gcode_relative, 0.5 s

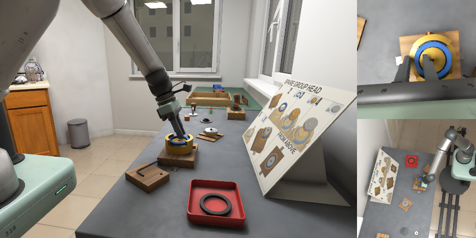R 427 375 81, 39 0 -92, -2 -100 -1, 23. Base. Camera 541 -276 326, -18 94 -28, 98 19 0

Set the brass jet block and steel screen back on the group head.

G91 G1 X24.0 Y47.3 Z29.9 A0.0 B0.4 C6.2 S68.1
